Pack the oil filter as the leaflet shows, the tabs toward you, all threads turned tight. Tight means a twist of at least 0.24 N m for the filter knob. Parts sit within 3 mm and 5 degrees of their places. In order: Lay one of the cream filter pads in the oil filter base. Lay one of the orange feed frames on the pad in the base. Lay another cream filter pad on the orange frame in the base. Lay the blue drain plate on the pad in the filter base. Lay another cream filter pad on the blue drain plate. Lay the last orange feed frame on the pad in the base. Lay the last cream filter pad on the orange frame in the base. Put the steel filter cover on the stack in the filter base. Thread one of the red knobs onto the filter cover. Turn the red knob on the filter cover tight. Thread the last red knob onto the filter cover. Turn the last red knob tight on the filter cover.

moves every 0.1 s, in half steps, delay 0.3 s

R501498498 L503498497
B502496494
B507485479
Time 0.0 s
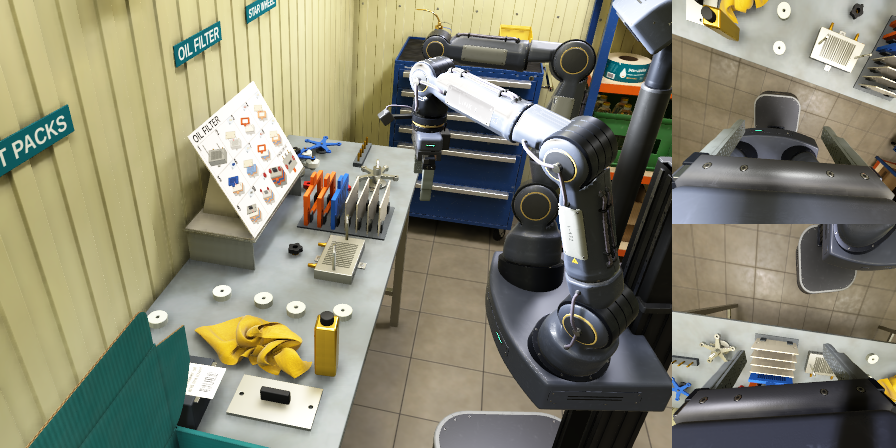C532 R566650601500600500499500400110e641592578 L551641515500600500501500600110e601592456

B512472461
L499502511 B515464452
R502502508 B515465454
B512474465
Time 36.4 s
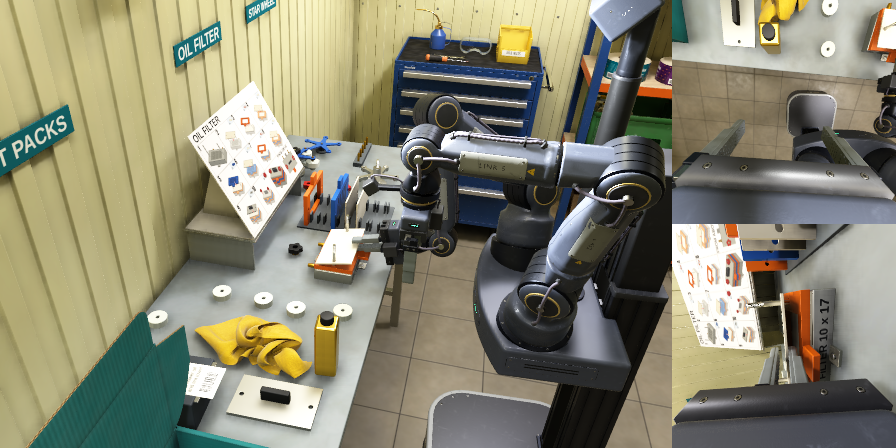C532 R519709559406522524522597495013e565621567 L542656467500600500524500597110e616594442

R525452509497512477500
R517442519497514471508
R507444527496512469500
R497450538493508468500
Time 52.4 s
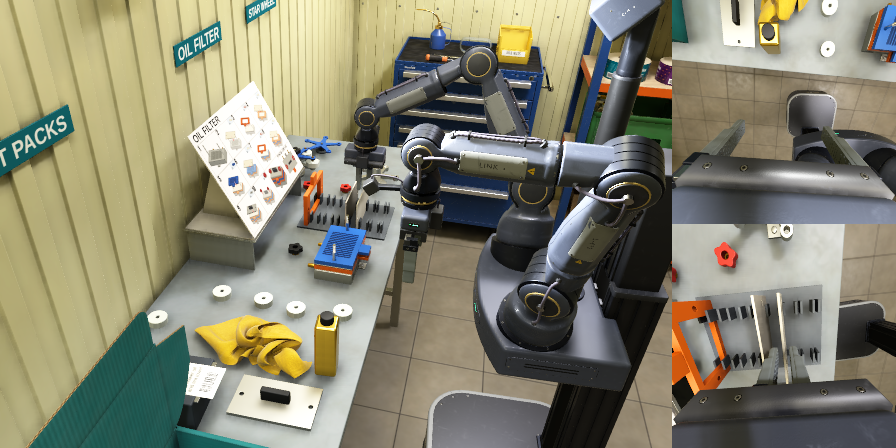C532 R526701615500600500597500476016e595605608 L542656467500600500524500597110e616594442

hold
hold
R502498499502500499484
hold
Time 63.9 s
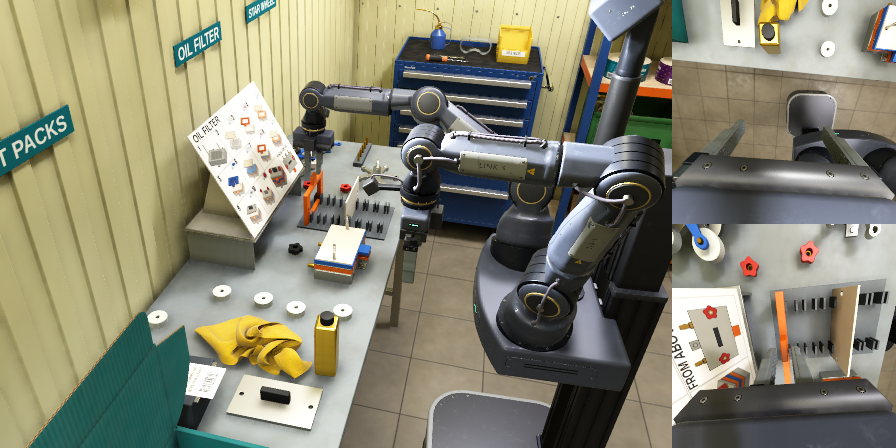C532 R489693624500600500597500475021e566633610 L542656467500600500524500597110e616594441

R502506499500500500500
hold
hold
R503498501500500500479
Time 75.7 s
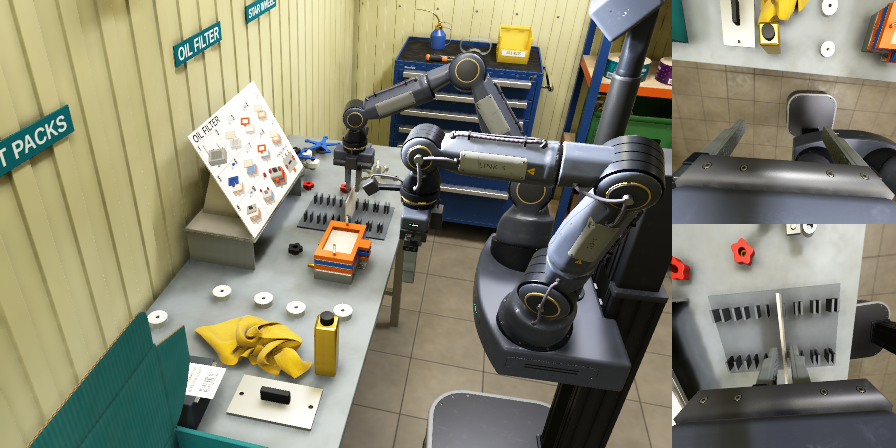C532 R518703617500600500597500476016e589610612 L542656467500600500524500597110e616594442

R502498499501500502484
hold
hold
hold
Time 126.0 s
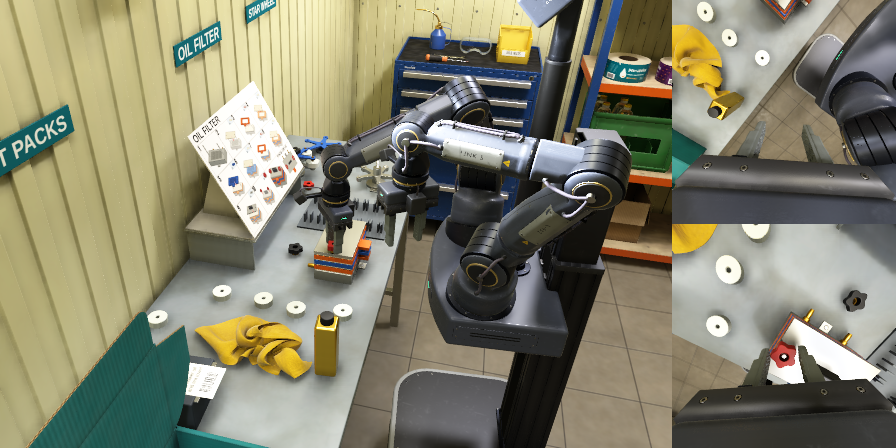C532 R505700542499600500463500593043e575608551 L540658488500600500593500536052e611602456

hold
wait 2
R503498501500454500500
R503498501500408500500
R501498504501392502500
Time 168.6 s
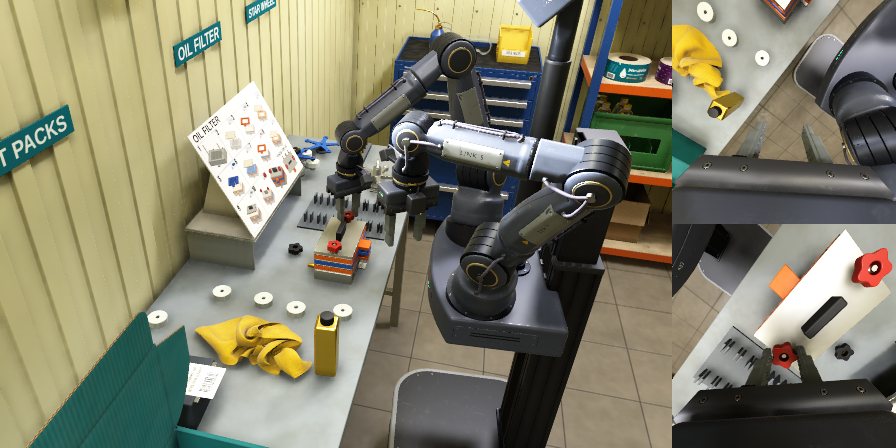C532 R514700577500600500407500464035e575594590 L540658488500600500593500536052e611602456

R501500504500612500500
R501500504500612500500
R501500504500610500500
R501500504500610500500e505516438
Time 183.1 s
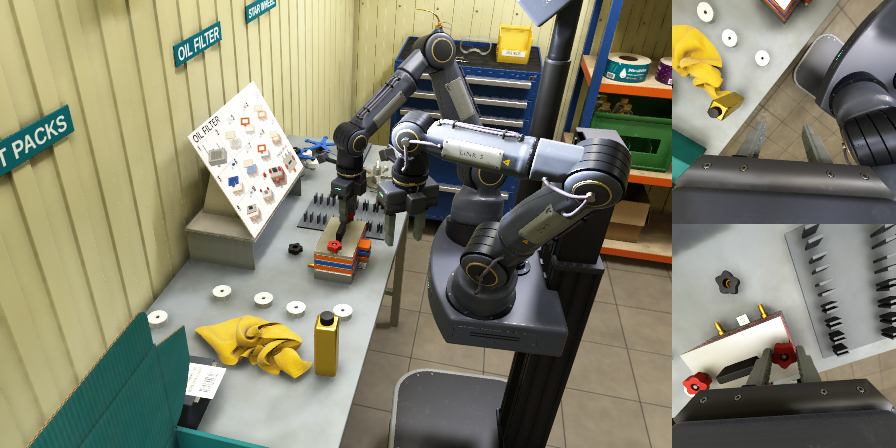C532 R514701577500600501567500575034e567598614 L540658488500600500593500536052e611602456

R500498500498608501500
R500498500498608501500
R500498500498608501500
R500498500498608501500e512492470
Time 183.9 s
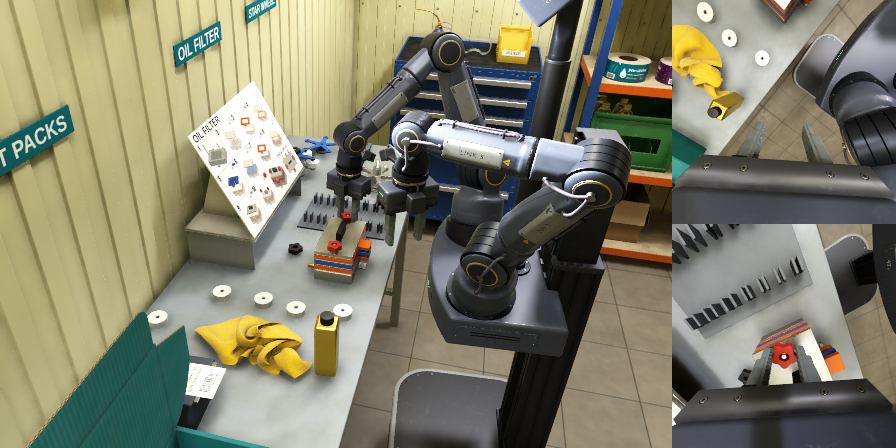C532 R514701577500600500568500427034e571595603 L540658488500600500593500536052e611602456

R501498502498610501500
R501498502498610501500
R501498502498610501500
R501498502498610501500
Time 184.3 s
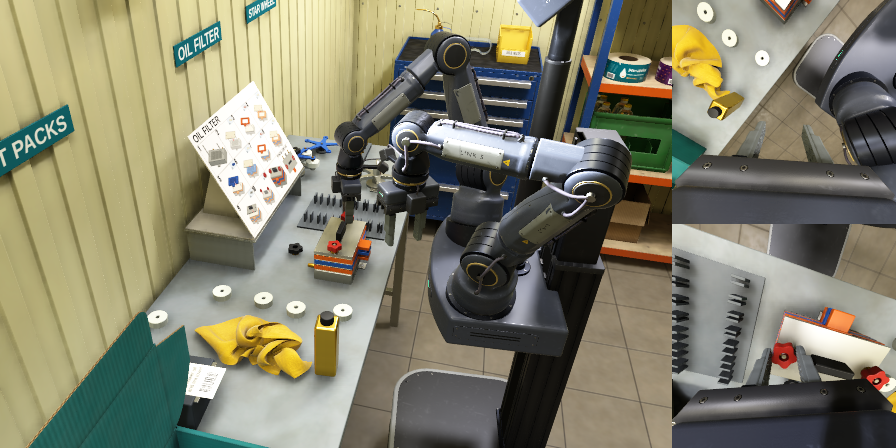C532 R514701577499600500483500402034e573594597 L540658488500600500593500536052e611602456

R501500502498608501500e511500457
R501500502498610501500
R501500502498608501500
R501500502498610501500
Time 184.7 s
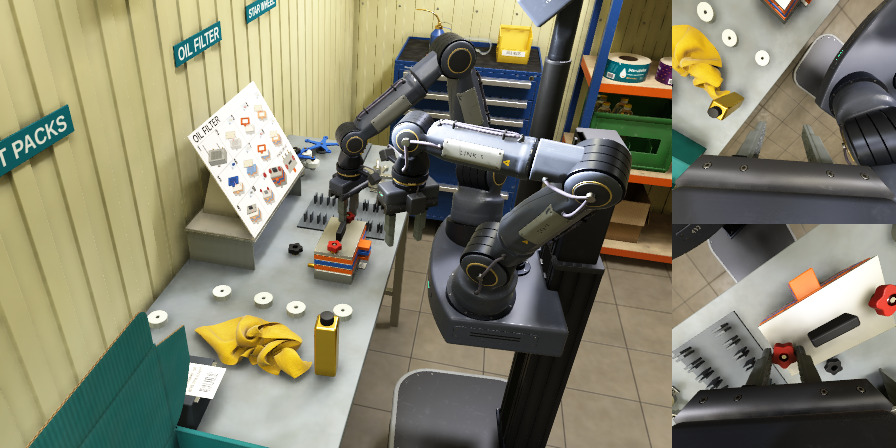C532 R514701577499600500421500438034e575594588 L540658488500600500593500536052e611602456

R501500502499610503500
R501500502499608503500
R501500502499604503500
R503500501501586502500
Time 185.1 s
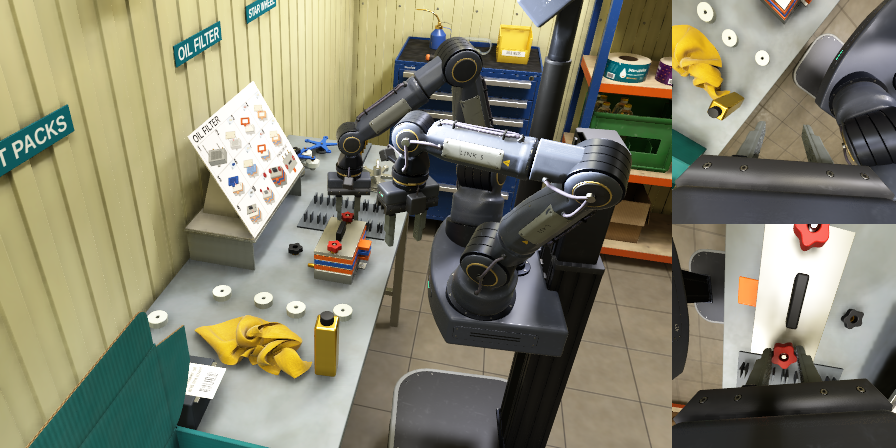C532 R514701577500600500404500527034e577595578 L540658488500600500593500536052e611602456

R503500501500566500500
R503500501500556500500
R503500501500552500500
R503498501500542500500
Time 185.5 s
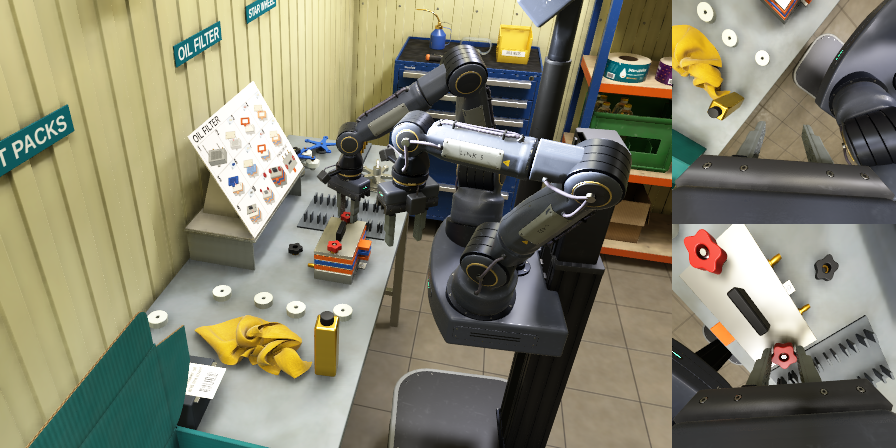C532 R514701577499600500440500580034e578597569 L540658488500600500593500536052e611602456

R503498501500532500500
R503498501500528500500
R503498501500528500500
R503498501500522500500
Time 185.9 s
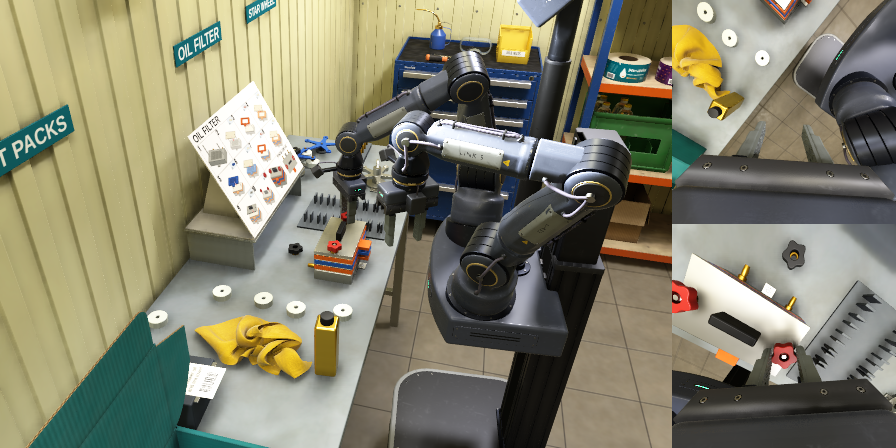C532 R514701577499600500466500594034e578599565 L540658488500600500593500536052e611602456

R503498501500514500500
R503498501500512500500
R503498501500498500500
hold
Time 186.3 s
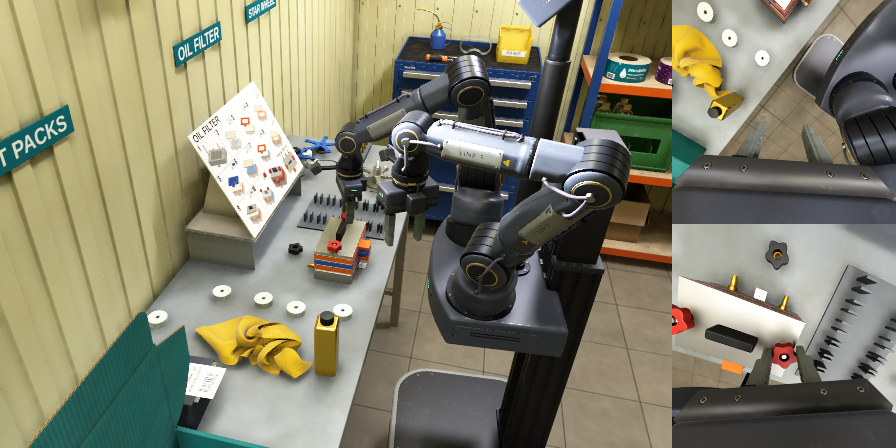C532 R514701577500600500482500598034e578600562 L540658488500600500593500536052e611602456

hold
hold
hold
R503498501500498500512
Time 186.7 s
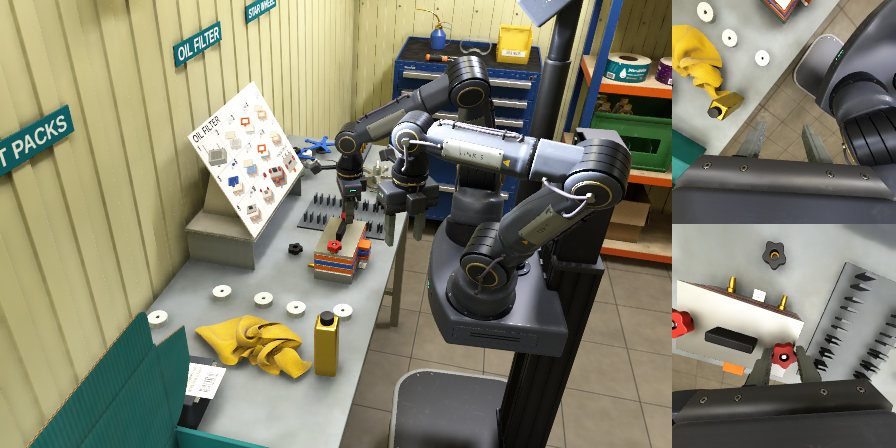C532 R514701577500600500483500599034e578600562 L540658488500600500593500536052e611602456

hold
hold
hold
hold
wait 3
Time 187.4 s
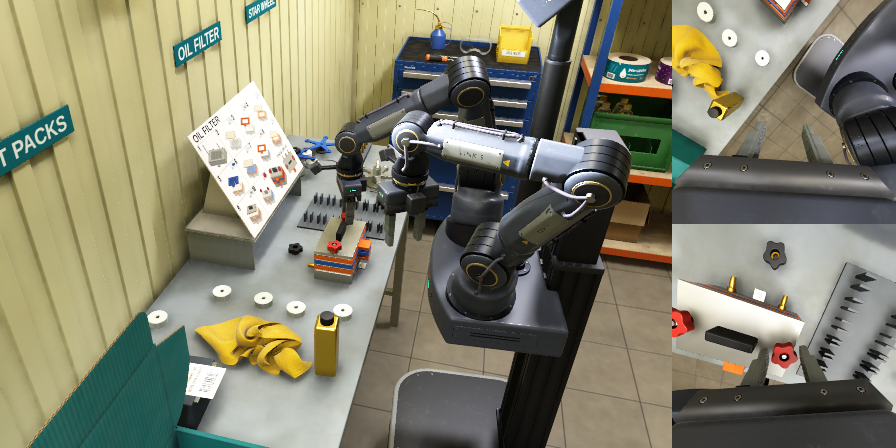C532 R514701577500600500482500598046e578600562 L540658488500600500593500536052e611602456

R503484501
R503466503
R507448512500494500500
R514438525500488500500
R526446550500478500500
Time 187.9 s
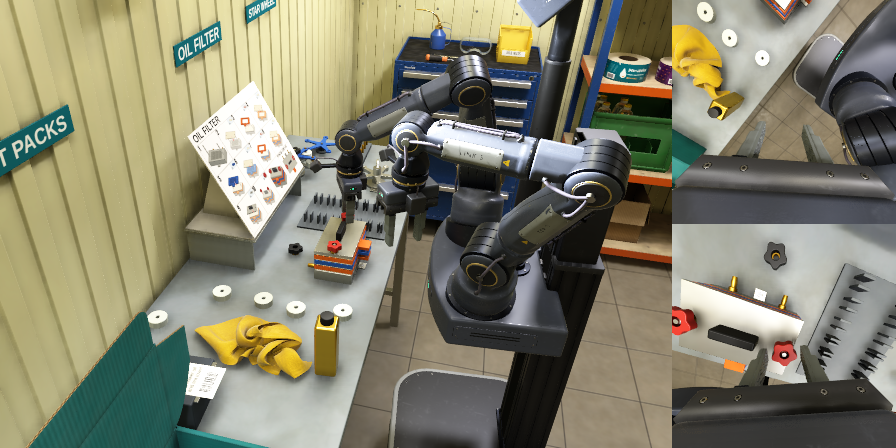C532 R514697577500600500482499598046e580599563 L540658488500600500593500536052e611602456

R537458571500470500500
R543466582500464500500
R544470584500462500500
R544470584500462500500
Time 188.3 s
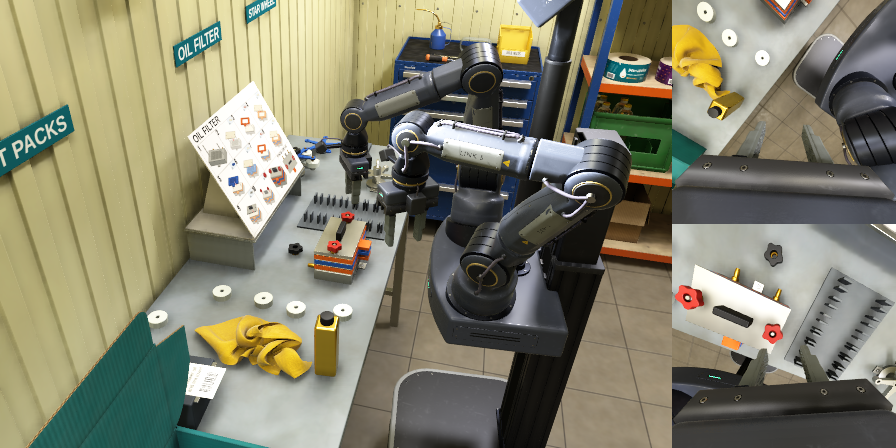C532 R519686587499600500467499594046e588593574 L540658488500600500593500536052e611602456

R543470582500464500500
R541472576500466500500
R533478562502472499500
R523484542502480499500
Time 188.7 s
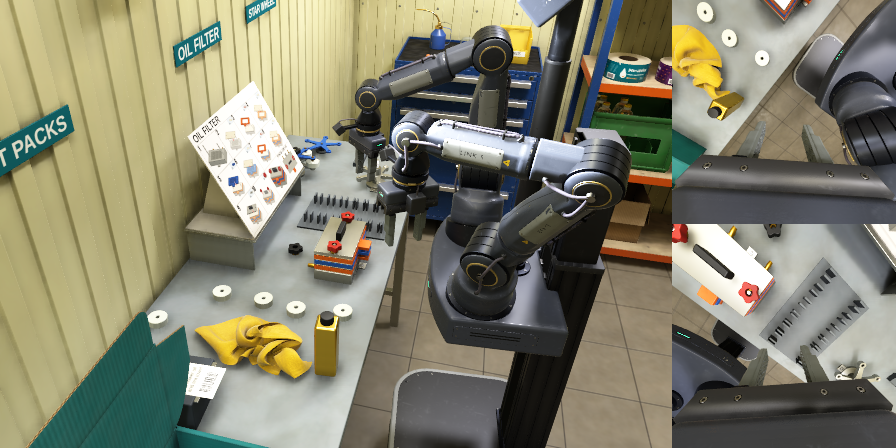C532 R528679605499600499442500581046e599588593 L540658488500600500593500536052e611602456

R515488526502488499500
R507494512
hold
R503500501500500500500
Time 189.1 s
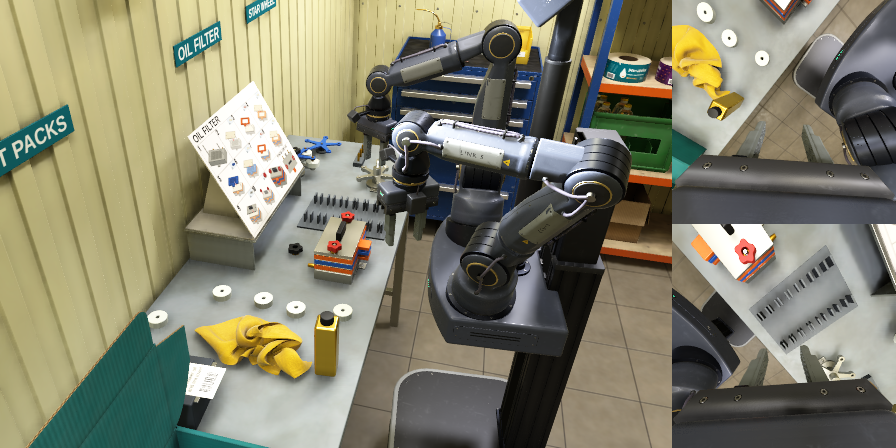C532 R533676616499600500429500571046e606588604 L540658489500600500593500536052e611602456

hold
hold
hold
hold
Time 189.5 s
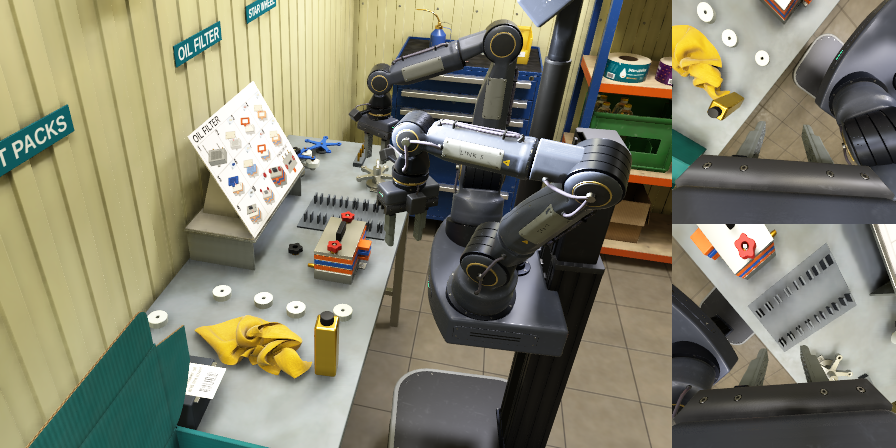C532 R534675616499600500429499570046e606588604 L540658488500600500593500536052e611602456

hold
R499498498
hold
hold
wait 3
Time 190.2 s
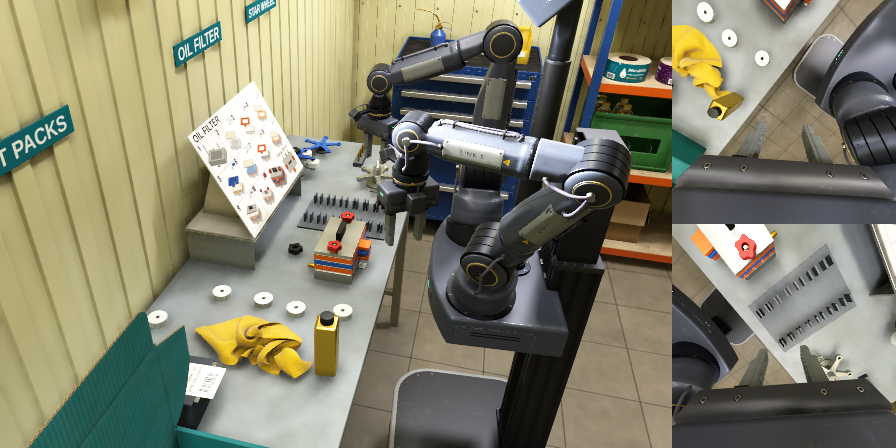C532 R533675616499600500429499570046e606588604 L540658488500600500593500536052e611602456

hold
hold
hold
hold
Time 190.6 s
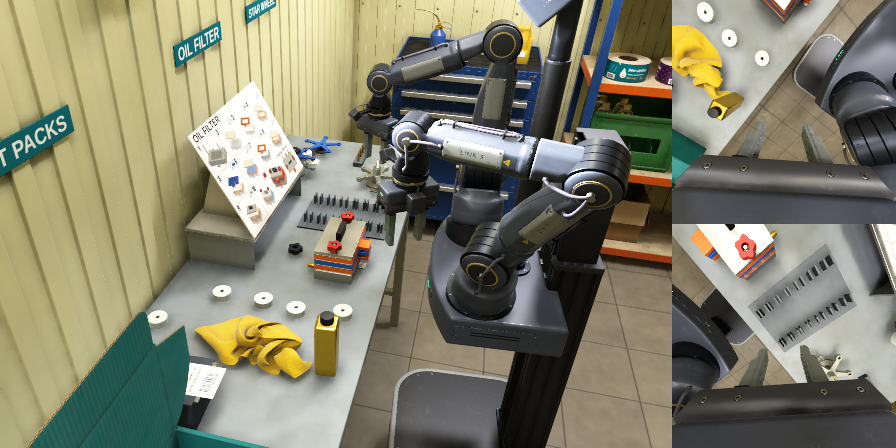C532 R533675616499600500429499570046e606588604 L540658488500600500593500536052e611602456

hold
hold
hold
hold
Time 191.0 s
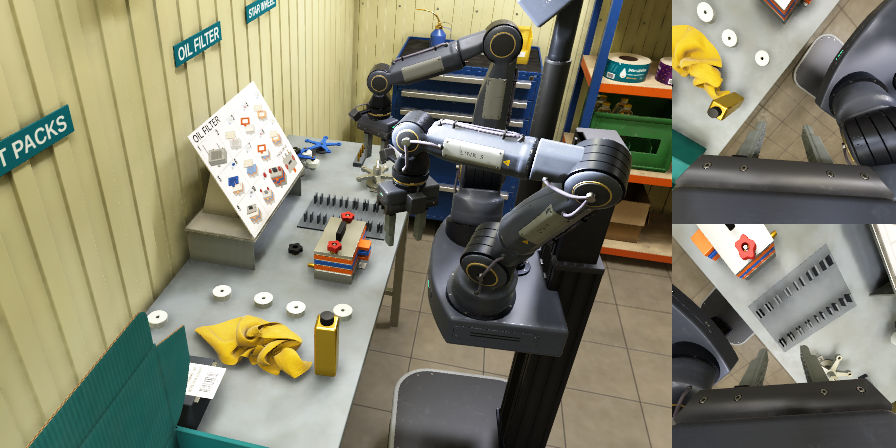C532 R533675616499600500429499570046e606588604 L540658488500600500593500536052e611602456

done
